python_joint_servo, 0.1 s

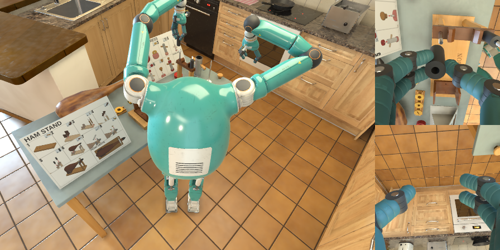R joints 112 97 -67 129 -79 106 -168, 353 -342 1179, 30 -28 -91, 72 70 2, 52, tips 0 -35 145, 12 34 146, -12 34 146. L joints 126 31 -94 46 -59 100 -95, 553 53 1187, 1 1 -100, -72 -70 -2, 12, tips 0 15 145, 12 -13 146, -12 -16 146. Torso joints 481. Base. Camera -689 54 1788, 66 -5 -75, -2 -100 5
right.servo_j([1.947, 1.687, -1.166, 2.253, -1.376, 1.846, -2.933])
right.gripper.move(0.052)
right.move_thumb(0.000, -0.035, 0.145)
right.move_index(0.012, 0.034, 0.146)
right.move_middle(-0.012, 0.034, 0.146)
left.servo_j([2.202, 0.535, -1.639, 0.804, -1.031, 1.739, -1.654])
left.gripper.move(0.012)
left.move_thumb(0.000, 0.015, 0.145)
left.move_index(0.012, -0.013, 0.146)
left.move_middle(-0.012, -0.016, 0.146)
torso.move(0.481)
base.move(0.000, 0.000, 0.000)

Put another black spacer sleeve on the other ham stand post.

right.servo_j([1.948, 1.684, -1.166, 2.254, -1.375, 1.848, -2.930])
left.servo_j([2.186, 0.528, -1.638, 0.831, -1.037, 1.709, -1.632])
left.gripper.move(0.000)
left.move_thumb(0.000, 0.001, 0.139)
left.move_index(0.012, -0.001, 0.141)
left.move_middle(-0.012, -0.003, 0.141)
